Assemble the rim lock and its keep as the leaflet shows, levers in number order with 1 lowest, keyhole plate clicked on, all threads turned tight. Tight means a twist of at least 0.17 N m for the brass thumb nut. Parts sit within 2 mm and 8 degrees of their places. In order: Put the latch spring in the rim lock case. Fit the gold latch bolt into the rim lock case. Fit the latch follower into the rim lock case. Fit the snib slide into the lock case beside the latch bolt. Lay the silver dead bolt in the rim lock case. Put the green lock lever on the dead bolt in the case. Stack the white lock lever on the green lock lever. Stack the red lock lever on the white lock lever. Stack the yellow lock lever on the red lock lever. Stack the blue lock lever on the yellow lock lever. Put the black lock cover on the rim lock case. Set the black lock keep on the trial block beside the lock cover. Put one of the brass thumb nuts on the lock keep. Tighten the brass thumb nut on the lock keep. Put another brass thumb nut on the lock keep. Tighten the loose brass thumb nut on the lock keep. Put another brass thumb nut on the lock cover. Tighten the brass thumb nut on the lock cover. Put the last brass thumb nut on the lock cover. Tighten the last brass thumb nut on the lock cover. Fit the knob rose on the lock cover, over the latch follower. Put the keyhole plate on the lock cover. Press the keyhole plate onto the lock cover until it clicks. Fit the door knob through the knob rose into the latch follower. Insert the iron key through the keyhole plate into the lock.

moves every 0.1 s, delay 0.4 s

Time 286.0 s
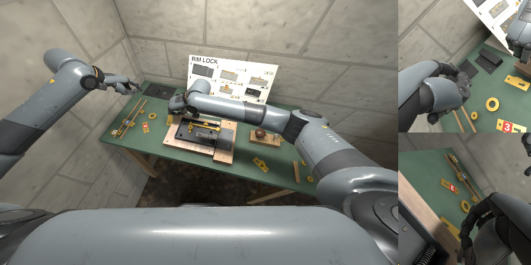C556 R470631363497597523401494512000t517540607i524550608m506544567r487541559e571578305 L421599361500600500459500409000t539420594i530385618m506460570r487463569e375572259

R500466500m500499503r500500503 L517532500509508495500
R500466499m500499503 L521539501511510494500
R499476499r500500502 L522543501512511493500
R500489500i500499500 L522544501512511492500
Rm500500501 L522544502512510492500
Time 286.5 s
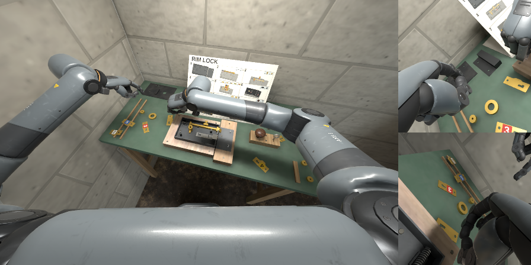C556 R469626363497597523401494512000t517539607i524551608m506545565r487542558e572577306 L423603361502600504456504411000t536423595i530390621m506460564r487462560e375574257

L521543502511510491500
L518537501509509492500
L514531501508507494500
Rt501502500 L510520501505505496500
L505508500502502498500
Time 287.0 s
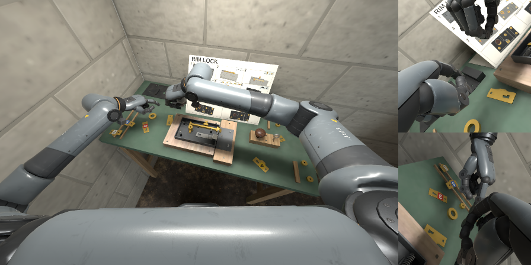C556 R470616363497597523401494512000t516539606i524551608m506544568r487542561e573572307 L436626362518596523441529424000t536423595i530390621m506460564r487462560e381589250

hold
hold
R500500500
Ri500498499
L499502500
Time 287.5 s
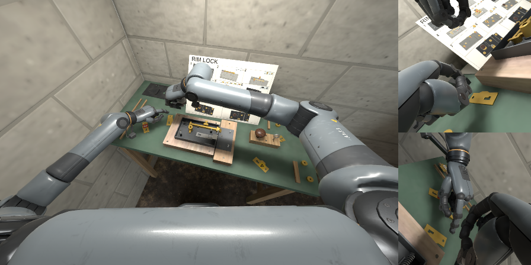C556 R470616363497597523401494512000t517539607i524551608m506544569r487542561e573572307 L443639363530590531437544435000t536423595i530390621m506460564r487462560e385594250

L498513500500501500500
L498524500
L499527501
L500525500
L500518499
L500511500
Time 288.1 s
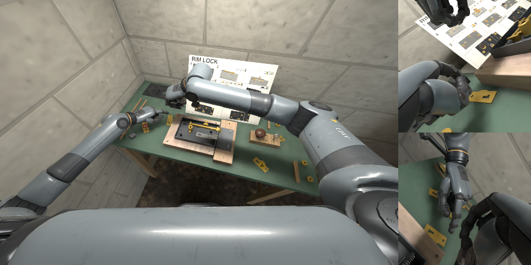C556 R469616363497597523401494512000t517539607i524550608m506544569r487542561e573572307 L443642363530590531437544436000t536423595i530390621m506460564r487462560e385595250

L500507500
L500506500
hold
L500505500
hold
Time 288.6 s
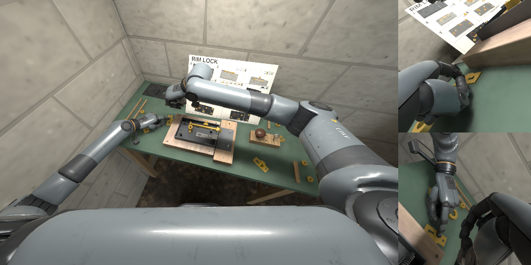C556 R469616363497597523401494512000t517539607i524550608m506544569r487542561e573572307 L442653364531590531437544436000t536423595i530390621m506460564r487462560e389598251

hold
L500506500i500503501
L500507500t499503503
L495507498i500504501
L490506496
L486506495t500504505i500505501
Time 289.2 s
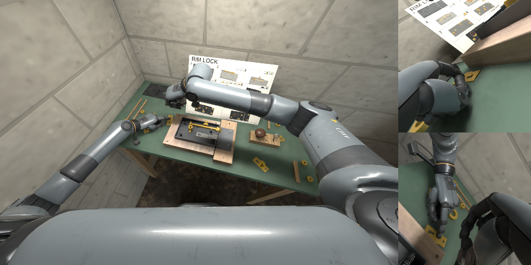C556 R469616363497597523401494512000t517539607i524550608m506544569r487542561e573572308 L442654364531590532437544436000t535421593i530388620m506460564r487462560e389599252

L485506494t500505506i499505502
L484506494
L485506494t500506506
L484506494t501506506i499506502
R499501501 L485506494t501507507
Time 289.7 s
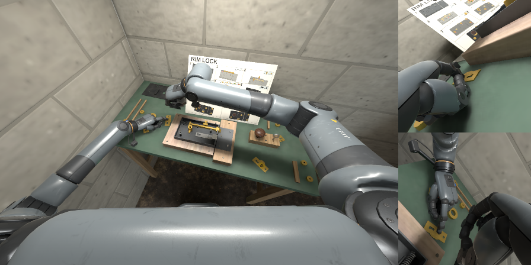C556 R469616363497597523401494512000t517539607i524550608m506544569r487542561e572572307 L439654363531589532437545436000t535420592i530388619m506460564r487462560e388599250

hold
Ri500499499 L495507498i499506502
Lt500507507
R500500501
Ri500499500 L498505499i499506503
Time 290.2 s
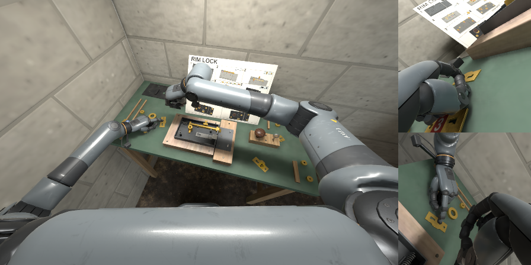C556 R469616363497597523401494512000t517539607i524550608m506544569r487542561e572572308 L432654360531589532437545436000t535421593i530389620m506460564r487462560e386597247

L498498499500500500500t500508507
L499489500
L500481500
L501476500t500498498i500498499
L501484500t500495495i501495498
Lt500494495
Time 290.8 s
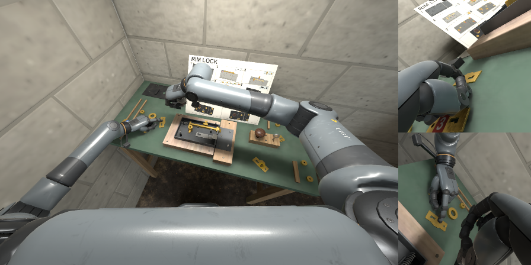C556 R469616363497597523401494512000t517539607i524551609m506544569r487542561e573572307 L432653360531589532437545436000t535425596i529392622m506460564r487462560e386597247

Ri500498499 L501499501500501500500
hold
L499500499
Le498497500
hold
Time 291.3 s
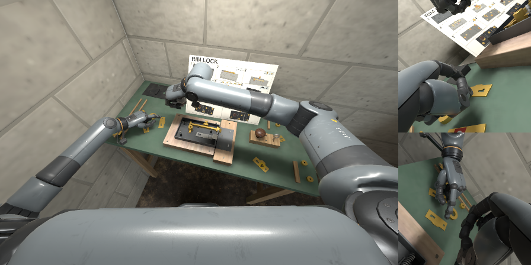C556 R469616363497597523401494512000t517539607i524551609m506544569r487542561e573572307 L432645360531589532437545436000t536425596i529391621m506460564r487462560e383594246

hold
R489509502497500500500i500499499 L496488496496499504500
R477518504494501500500t500495501i500505501m500500502r500499502 L491474490492499508500
R469523504492502499500t500486502i502517501m500500504r500499504 L488465485489500511500
R466526504491502499500t500480500i502524500m500500506r500499505 L487461483487500512500
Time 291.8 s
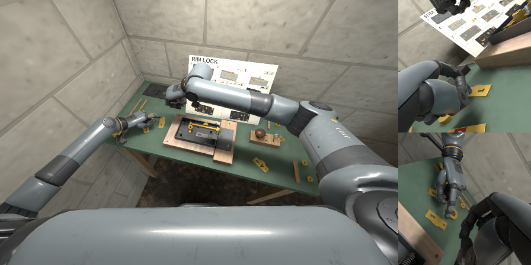C556 R470616363497597523401494512000t517539607i524550608m506544569r487542561e573572307 L432645360531589532437545437000t535423594i529390621m506460564r487462560e383593246

R465527504491502500500t500483501i502519500 L487459483487500512500
R467526505492502500500r500500502 L488462484487500512500
R472523504493502500500t500496500i500503500r500500501 L489467486488500510500
R478517503495502500500 L491473489491499508500
R488510502 L495485494495500505500
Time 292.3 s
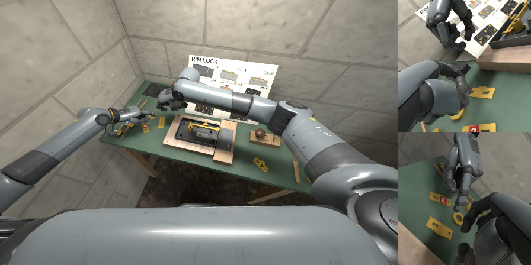C556 R458626365498599512401497514012t517527608i526566609m506544573r487541565e558574310 L427631354517597518432524431000t535423594i529390621m506460564r487462560e374578246

R496503501500500500500
hold
R501499500
hold
R500502500
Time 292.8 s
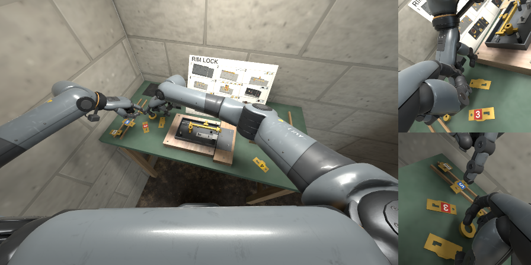C556 R444637366499600500402499518026t517517608i527576609m506544575r487540567e537575308 L421616346500600500430500428000t535423594i529390621m506460564r487462560e370563248

R501514499
R503526499500499500500
R503529500
R501525500
R500519500
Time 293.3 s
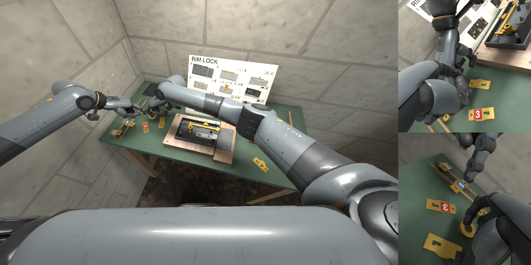C556 R444637366499600500402499517026t517517608i527576609m506544575r487540567e537575308 L421616347500600500430500429000t535423594i529390621m506460564r487462560e370563248

R500514499
R500508499
hold
Rt501500500
hold
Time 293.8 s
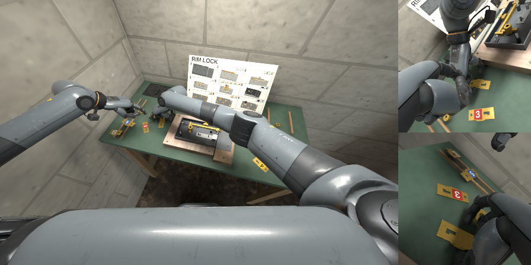C556 R445650366499600500401499516026t517517608i527576609m506544575r487540567e531579305 L421616346500600500430500429000t535423594i529390621m506460564r487462560e370563248

Rt501502500i500497500 L500500500
Rt501504501i500495500
Rt500504501
Ri499495500
Rt500503500i499495500
Rt500503500i499495500
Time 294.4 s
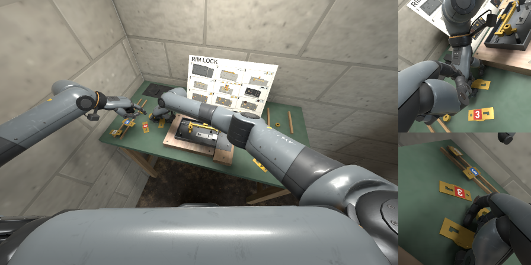C556 R445651366499600500401499516025t517518607i526574609m506544575r487540567e530579304 L421616346500600500430500429000t535423594i529390621m506460564r487462560e370563248

Rt500503500i499495500
Rt500504501i500501500
Rt500504501
Rt501500500i500498499
Rt501502500i500495499m500500498r500500498
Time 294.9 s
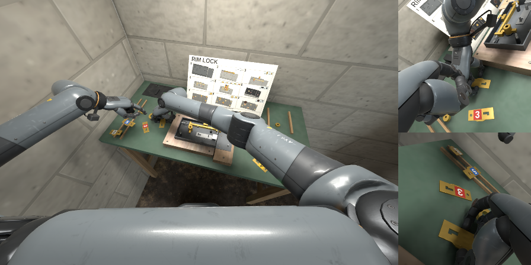C556 R445651366499600500401499516017t517521607i526566609m506544575r487540567e530579304 L421616346500600500430500429000t535423594i529390621m506460564r487462560e370563248

Rt501503500i500494499m500500497r500500497
Rm500500497r500500497
Rt500503499m500500497r500500497
Rm500500497r500500497
Rm500500497r500500497
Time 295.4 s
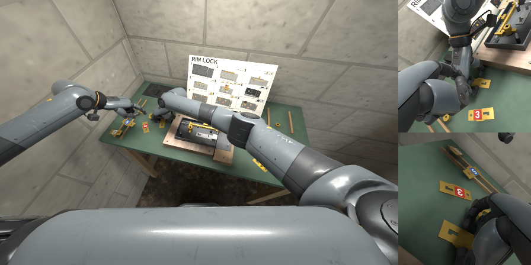C556 R445651366499600500401499516015t517523607i526566609m506544574r487540565e530579304 L421616346500600500430500429000t535423594i529390621m506460564r487462560e370563248

hold
R500502500m500500497r500500497
R500497500
R500490500m500500497r500501498
R500482500e514493506
R501477499499501501500m500501498r500501499
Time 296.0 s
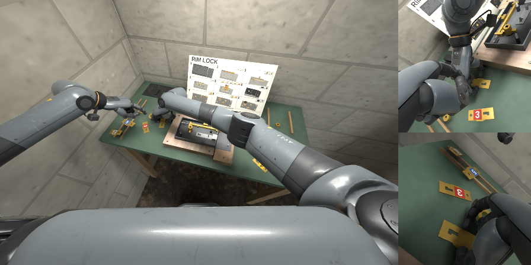C556 R445651366499600500401499516015t517524608i526566609m506544569r487540560e530579305 L421616346500600500430500429000t535423594i529390621m506460564r487462560e370563248

R503479499493505506500
R503483499487508511500
R504485500484510513500m500500499r500501499
R504485500484511514500
R505485498485511515500
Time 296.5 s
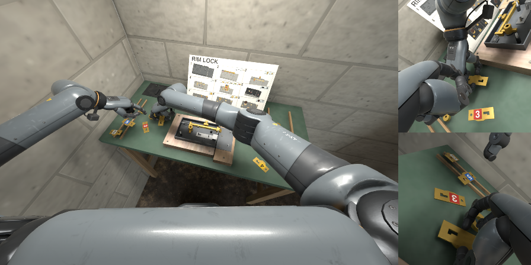C556 R445644366498600500401498517014t517524608i526566610m506544565r487542558e535577307 L421616346500600500430500429000t535423594i529390621m506460564r487462560e370563248

R505486497486511515500
R506486497487511516500
R505487497487511517500
R505487497488511517500
R505487497488511517500
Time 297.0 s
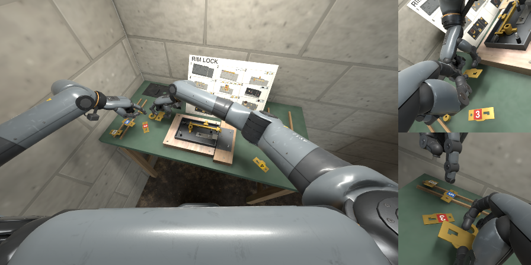C556 R446636364473593476409483538015t517524608i526566610m506545564r486543556e544581306 L421616346500600500430500429000t535423594i529390621m506460564r487462560e370563248

R505488496489511518500e516519485
R505488495490511518500
R504488495491510519500
R504488495492511519500
R504489495493511519500
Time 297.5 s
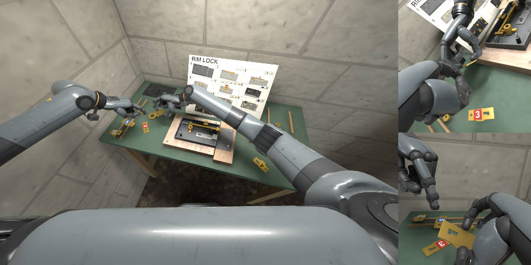C556 R447627362440572465427469561015t517524608i526566610m506545564r486543556e554591300 L421616346500600500430500429000t535423594i529390621m506460564r487462560e370563248

R504489494494511520500
R503489494494511520500
R503490495495510519500
R502493497497506512500
hold
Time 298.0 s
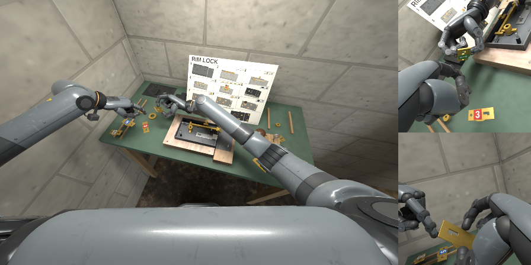C556 R448619360413540471455459579015t517524608i526566610m506545564r486543556e559604288 L421616346500600500430500429000t535423594i529390621m506460564r487462560e370563248

hold
hold
hold
Lt500507508m500500501
Lt497528524i500502501m500499503r500500501
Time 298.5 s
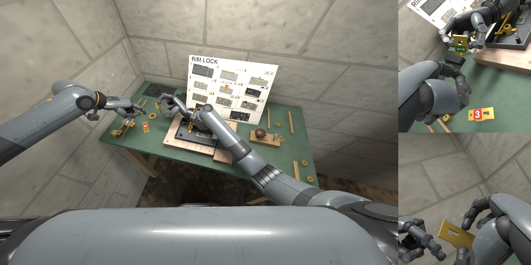C556 R449614359403515483478456587015t517524608i526566610m506545564r486543556e555613276 L421616346500600500430500429000t535423594i529390621m506460564r487462560e370563248

Lt491557530i500503502m500498507r500499504
Lt486571520i499504502m500499506r500499505
L500500500t485561505i500503502m500497507r500499504
Lt490537496r500498504
Lt495517496
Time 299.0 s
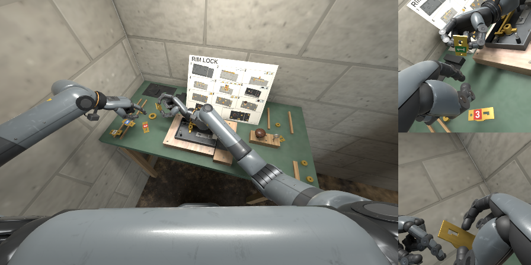C556 R449614359403515482478456587015t517524608i526566610m506545564r486543556e554613276 L421616346500600500430500429000t534439612i529391622m506459567r487462560e370563248

Lt498506498
L501500501499498500500t499497501i500503501
L503499503492490501500t499496501i499505501
L504498506485482502500
L505497509482479502500
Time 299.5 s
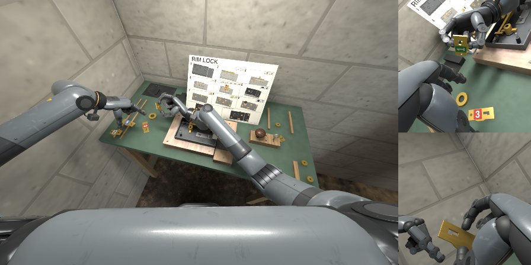C556 R449614359403515482478456587015t517524608i526566610m506545564r486543556e554612276 L421616346500600500430500429070t518511623i529395624m506456575r487460567e370563248

L505498509481478501500
L505498508482478499500
L504498507482478497500
L504498507482478496500
L503498507483478495500
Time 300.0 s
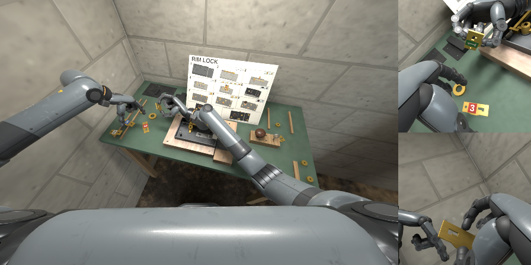C556 R449614359403515482478457587015t517524608i526566610m506545564r486543556e554612276 L423615348501597477451481415064t517508623i528400625m506456575r487460567e372564256

R500500500 L503499506484479493500
L503499506484479491500
L503500506485478490500
L503500505486478489500
L503500504486478487500
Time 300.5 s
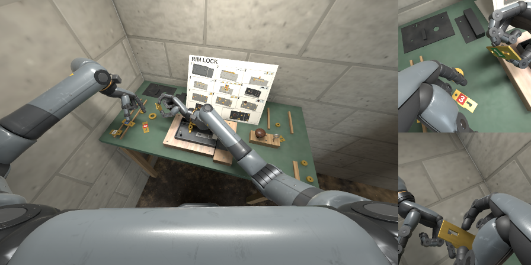C556 R449614359403515482478457587015t517524608i526566610m506545564r486543556e554612276 L426614351523583450485452413063t517508623i528400625m506456575r487460567e377568269

L502499504487478486500
L503500504489478486500
L503500504491478485500
L503501502492479484500
L503501502493479483500
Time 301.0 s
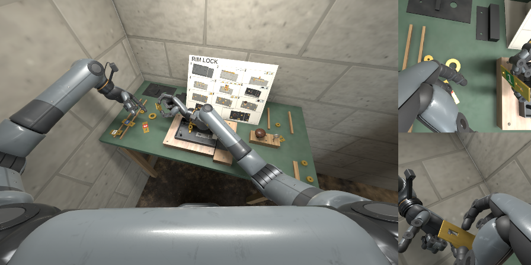C556 R449614359403515482478457587015t517524608i526566610m506545564r486543556e554612276 L429613354561558446505430429063t517508623i528400625m506456575r487460567e380571273

L504501502494478482500e495508479
L505501502495478482500
L505501501497478482500
Ri500494497 L505500501499480483500
L504500500499487489500
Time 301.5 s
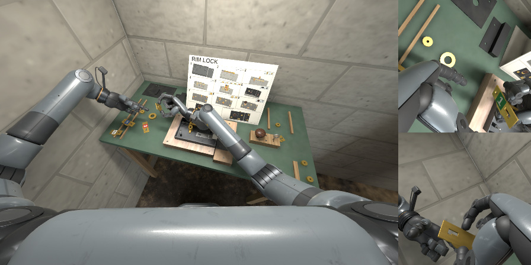C556 R449614359403515482478456587015t517524608i526566610m506545564r486543556e554613276 L432613357592527471507417445063t517508623i528400625m506456575r487460567e379577267

L502500500
hold
hold
hold
hold
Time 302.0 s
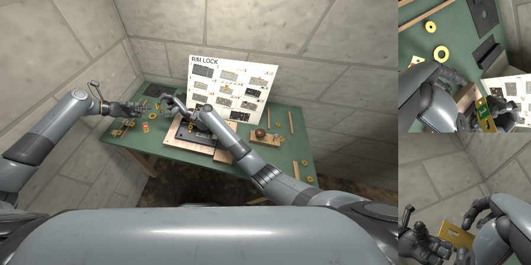C556 R449614359403515482478456587015t517524608i526566609m506545564r486543556e554613276 L434612359600500502500413450063t517508623i528400625m506456575r487460567e378582254

hold
L501500499
hold
hold
hold
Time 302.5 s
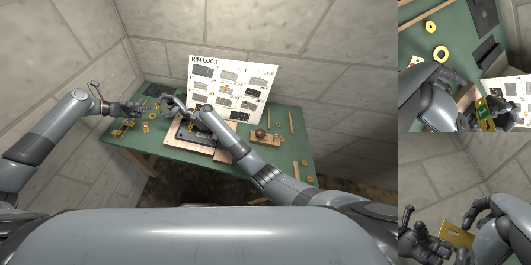C556 R449614359403515482478456587015t517524608i526566609m506545564r486543556e554613276 L434612359600500501500413450063t517508623i528400625m506456575r487460567e378582254

L515502501501502500500
L529505502502503500500
L530504502
L523502500
L517499499
L512499499
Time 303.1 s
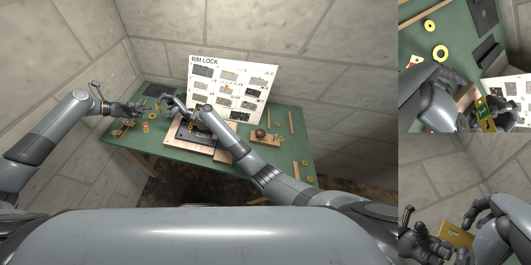C556 R449614359403515482478456587015t517524608i526566609m506545564r486543556e554613276 L437612359600500500500413450063t517508623i528400625m506456575r487460567e378583255

L507500500
hold
hold
hold
hold
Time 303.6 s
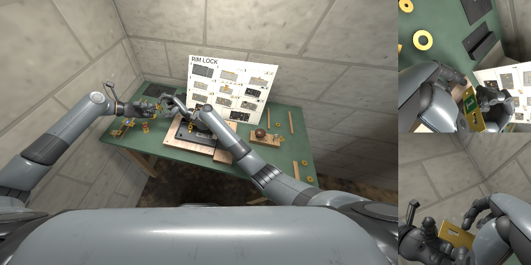C556 R449614359403515482478456587015t517524608i526566609m506545564r486543556e554613276 L448613359600500499499414449063t517508623i528400625m506456575r487460567e380585257

hold
hold
L499500500
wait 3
Lt500494500i499506500
hold
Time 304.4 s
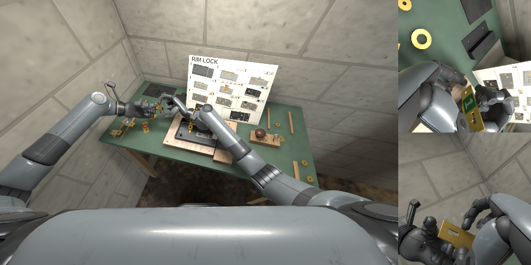C556 R449614359403515482478457587015t517524608i526566609m506545564r486543556e554613276 L449613359600500499499414449063t517508623i528400625m506456575r487460567e380585257

Lt500495500i500505500
Lt500495500i500505500
Lt500495500i500506500
Lt500495500i500506500
Lt499500500i500501500
Lt500495501i500505501m500500499r500500499
Lt500489501i499510501m500500497r500500497
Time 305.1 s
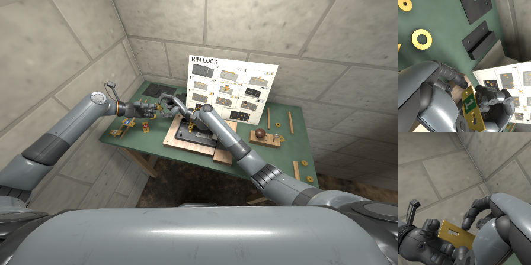C556 R449614359403515482478457587015t517524608i526566609m506545564r486543556e554613276 L449613359600500499499414449053t517500624i528407625m506456575r487460567e380585257

Lt501485500i499514500
Lm500500497r500500497
L501500500m500500497r500500497
Lt501487500i499512499m500500497r500500497
Lm500500497r500500497
Lm500500497r500500497
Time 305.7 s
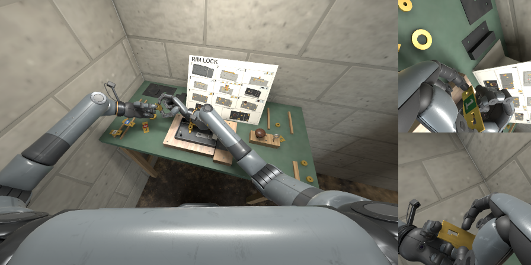C556 R449614359403515482478456587015t517524608i526566609m506545564r486543556e554613276 L449613359600500499499414449046t516496624i527412625m506456572r487459564e380585257

Rt500501500i500497499 Lm500500497
Rt500501500i500500501 Lm500500497r500499498
Rt500499500i500501500
Rt500498500i500502500 Lm500499498r500499498
Rt500497500i500503500
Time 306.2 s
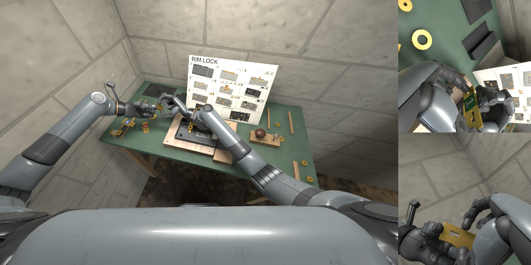C556 R449614359403515482478456587015t517524608i526566609m506545564r486543556e554613276 L449613359600500499499414449041t516493624i527416625m506456568r487459560e380585257

Rt500497500i500503500
Rt501494500i501507500m500499505r500498504
Rt501496500m500498507r500499505
Rm500499507r500500506
Rm500500506r500499506
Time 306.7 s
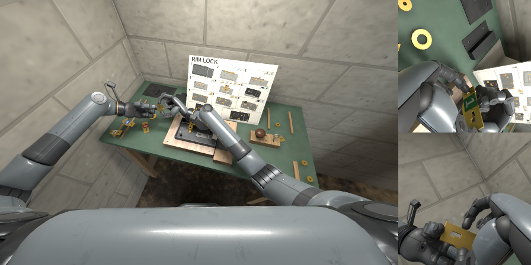C556 R449614359403515482478456587018t516522608i526568609m506545564r486543556e554613276 L449613359600500499499414449041t516493624i527416625m506455564r487458557e380585257

R503500500m500501504
R509499501m500501503r500499503
R517497503
R525495505e518500499
R531495505e521499499
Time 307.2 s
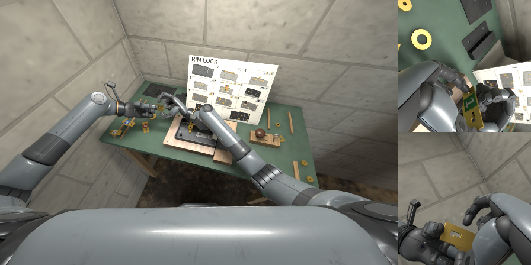C556 R449614359403515482478456587025t517518608i527575609m506543572r487541563e554613276 L449613359600500499499414449041t516493624i527416625m506455564r487458557e380585257

R533495506
R526496504 Lt503487500r500499500
R512498502
hold
hold
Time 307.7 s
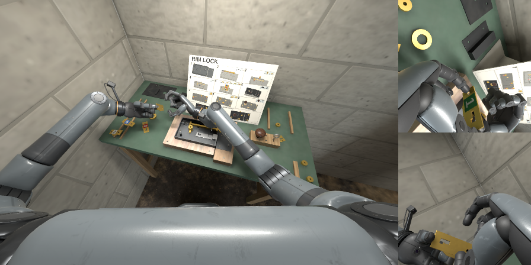C556 R460612360403515482478457587026t517517608i527575609m506544575r487540566e562612275 L449613359600500499499414449041t516493624i527416625m506455564r487458557e380585257

hold
R516499496503497490500 L498505499499498511500
R533499493505494480500 L497510499499495522500
R542498491506493476500 L497510498500494526500
R543499489507492474500 L498510498499494526500
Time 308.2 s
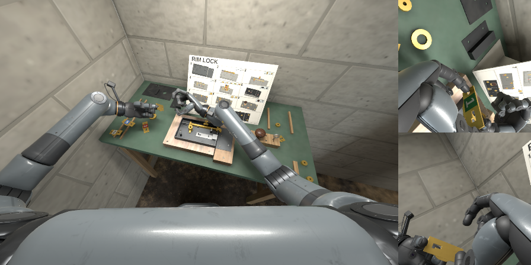C556 R466611362403515482477457587026t517517608i527575609m506544575r487540566e565612274 L449613359600500499499414449041t517493624i527416625m506455564r486457557e380585257

R541500489508491473500e547461509 L496511499498494526500
R540500489509491473500e539462506 L496511499497494525500
R540501489510491473500 L497511499496494525500
R541501489511491473500 L498511500496494526500
R541502488511492474500 L498512500496494526500
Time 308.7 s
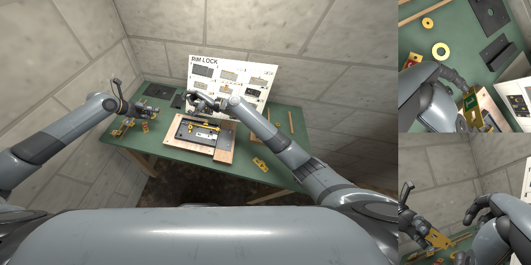C556 R483613358416549476455461580026t517517608i527575609m506544575r487540566e586601278 L447619359594535506533419452041t517493624i527416625m506455564r486457557e375576258

R541502487512492474500 L499513500495494525500
R540503487513491475500 L499513500494494525500
R539503488513491476500 L499513500494495525500
R535504489512493478500 L499513500493495525500
R530504490511494482500 L499514500492494525500t501488499i499513499e528505533
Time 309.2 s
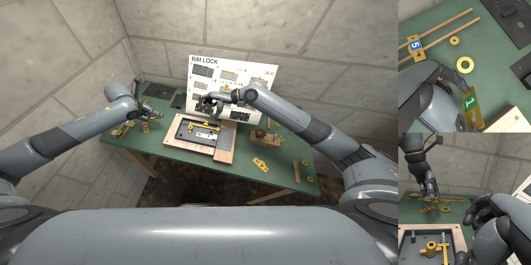C556 R507616352455587480427477565026t517517608i527575609m506544575r487540566e605582278 L445627359566575512572442462041t517493624i527416625m506455564r486457557e379574268

R517502494506496490500 L500514501491494525500
L499515501491494525500
L500516501491494524500
R499500500500500500500 L500514501491495522500e535494529
L500507501494497513500e521487521
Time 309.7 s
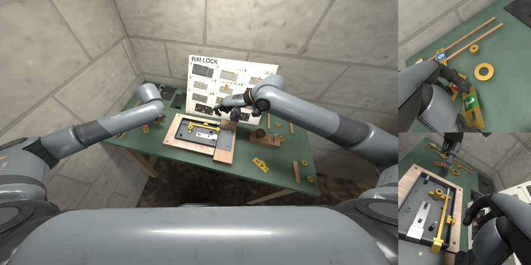C556 R529618346497600499414498551026t517517608i527575609m506544575r487540566e614569272 L443635358524597506595478476041t517493624i527416625m506455564r486457557e391578284

Le506492508
L499500498500500500500
hold
hold
hold
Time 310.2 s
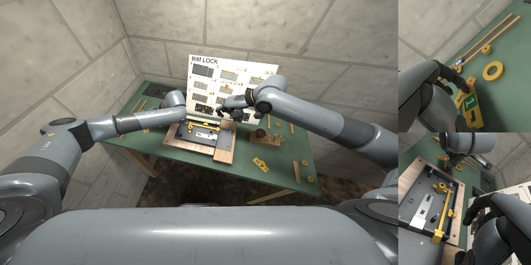C556 R530618345500600500413499550026t517517608i527575609m506544575r487540566e615568271 L441642358484598492598515486041t516493624i527416625m506455564r486457557e408578299

L501500501
hold
hold
hold
L500501500501500500500
